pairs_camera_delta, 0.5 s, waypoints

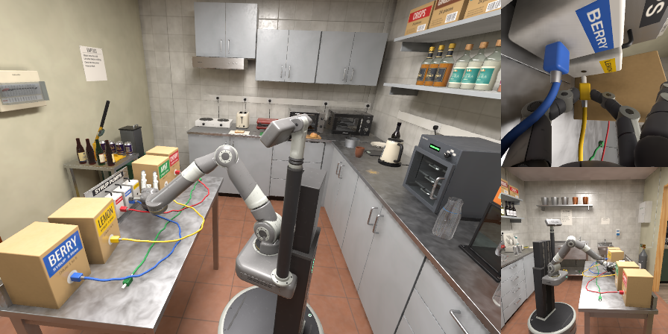R -595 157 1332, -57 -5 82, 13 -99 3, 14, tips 0 -19 174, 30 126 156, 0 18 177, -30 127 155. Base. Camera 736, 4 -93 -37

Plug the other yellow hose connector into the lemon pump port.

position x=-19 y=-2 z=+2 rotation rx=+0.0 ry=+0.8 rz=+0.2 grip=-14 thumb thumb_x=+0 thumb_y=+34 thumb_z=-19 index index_x=+0 index_y=+0 index_z=+0 middle middle_x=+0 middle_y=-51 middle_z=-34 ring ring_x=+0 ring_y=+0 ring_z=+0 | base forward=+0 left=+0 turn_left=+0.0
